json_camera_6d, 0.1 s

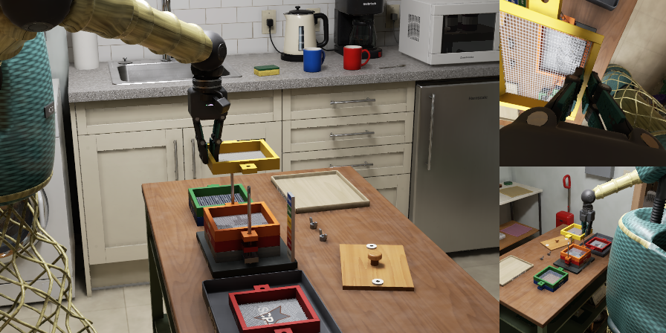R -92 -30 1715, 1 95 32, -97 8 -21, 10. Base. Camera 771, -2 -95 -32
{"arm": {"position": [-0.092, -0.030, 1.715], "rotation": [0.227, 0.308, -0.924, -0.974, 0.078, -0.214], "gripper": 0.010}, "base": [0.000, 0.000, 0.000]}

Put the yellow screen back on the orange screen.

{"arm": {"position": [-0.091, -0.005, 1.720], "rotation": [0.228, 0.304, -0.925, -0.974, 0.082, -0.213], "gripper": 0.000}, "base": [0.000, 0.000, 0.000]}
